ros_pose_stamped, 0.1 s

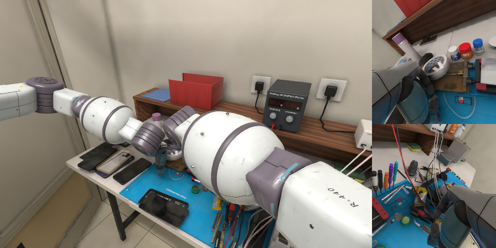R 644 -314 92, -3 8 -100, 27 -96 -9, 3, tips 24 41 133, 27 74 135, 8 55 83. L 720 -27 8, 0 0 -100, -79 -61 0, 6, tips 24 -39 133, 26 -76 136, 8 -54 93. Camera 241 -473 560, 74 49 -47, 54 -84 -2
right_pose: {position: {x: 0.6439, y: -0.3140, z: 0.0919}, orientation: {x: -0.989, y: -0.139, z: 0.010, w: 0.043}}
right_gripper: {position: 0.0027}
right_thumb: {thumb_x: 0.0241, thumb_y: 0.0410, thumb_z: 0.1329}
right_index: {index_x: 0.0267, index_y: 0.0735, index_z: 0.1352}
right_middle: {middle_x: 0.0085, middle_y: 0.0547, middle_z: 0.0832}
left_pose: {position: {x: 0.7203, y: -0.0267, z: 0.0083}, orientation: {x: -0.897, y: 0.442, z: 0.000, w: 0.001}}
left_gripper: {position: 0.0057}
left_thumb: {thumb_x: 0.0242, thumb_y: -0.0392, thumb_z: 0.1331}
left_index: {index_x: 0.0263, index_y: -0.0764, index_z: 0.1359}
left_middle: {middle_x: 0.0085, middle_y: -0.0543, middle_z: 0.0930}

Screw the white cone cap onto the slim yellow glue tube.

right_pose: {position: {x: 0.6442, y: -0.3140, z: 0.0919}, orientation: {x: -0.989, y: -0.139, z: 0.009, w: 0.043}}
right_gripper: {position: 0.0000}
right_thumb: {thumb_x: 0.0243, thumb_y: 0.0422, thumb_z: 0.1322}
right_index: {index_x: 0.0267, index_y: 0.0710, index_z: 0.1342}
right_middle: {middle_x: 0.0085, middle_y: 0.0543, middle_z: 0.0833}
left_pose: {position: {x: 0.7184, y: -0.0281, z: 0.0073}, orientation: {x: -0.897, y: 0.442, z: 0.001, w: 0.001}}
left_gripper: {position: 0.0059}
left_thumb: {thumb_x: 0.0242, thumb_y: -0.0393, thumb_z: 0.1330}
left_index: {index_x: 0.0263, index_y: -0.0774, index_z: 0.1359}
left_middle: {middle_x: 0.0084, middle_y: -0.0543, middle_z: 0.0934}
